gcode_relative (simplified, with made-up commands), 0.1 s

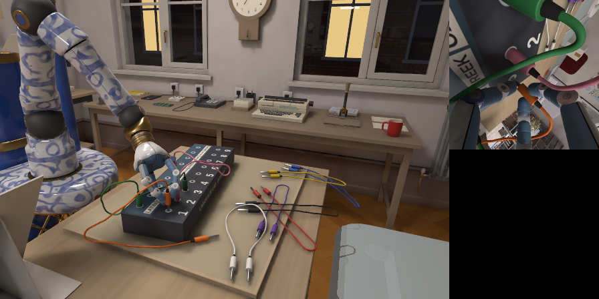R 549 -23 109, 72 -36 -60, 55 -23 80, 17, tips 0 -21 147, 13 7 146, -12 7 146. Base. Camera 983 -508 478, -45 81 -36, 87 49 1

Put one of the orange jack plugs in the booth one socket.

G91 G1 X0.0 Y0.0 Z0.0 A0.0 B0.0 C0.0 S1.8
